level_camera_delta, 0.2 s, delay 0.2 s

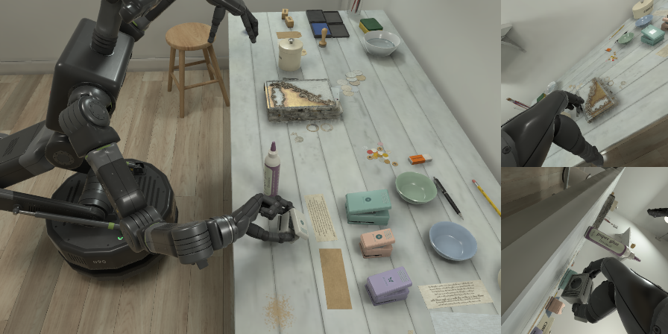R 86 695 491, 97 22 -11, 11 1 99, 49, tips 15 16 124, 24 79 126, 6 80 125, -10 43 56, -22 42 51. L -49 513 984, 0 100 0, -100 0 -5, 96, tips 15 12 123, 21 -106 124, 4 -106 125, -13 -107 122, -28 -104 102. Camera 1503, 0 72 69, 100 0 0

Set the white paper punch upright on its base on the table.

R487509501501499499485t501529493i499489499m499484496r500500500l501500500 L500500500
